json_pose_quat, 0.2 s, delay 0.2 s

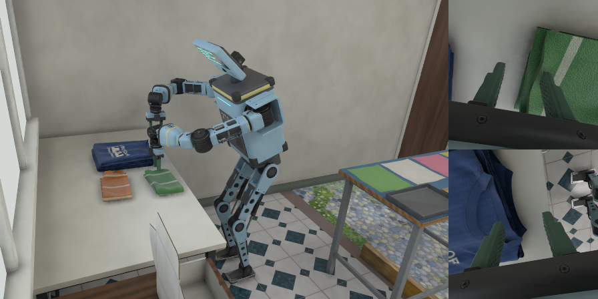R 455 -296 955, 0 0 -100, -100 1 0, 49. L 518 -42 840, -1 5 -100, -5 100 5, 46. Base. Camera 976 1740 1769, -40 -82 -40, -91 42 6
{"right": {"position": [0.455, -0.296, 0.955], "rotation": [0.002, -0.705, 0.710, 0.000], "gripper": 0.049}, "left": {"position": [0.518, -0.042, 0.840], "rotation": [0.003, 0.026, -0.999, -0.025], "gripper": 0.046}, "base": [0.000, 0.000, 0.000]}

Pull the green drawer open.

{"right": {"position": [0.455, -0.295, 0.955]}, "left": {"position": [0.516, -0.048, 0.867], "rotation": [0.000, 0.027, -1.000, -0.004]}}
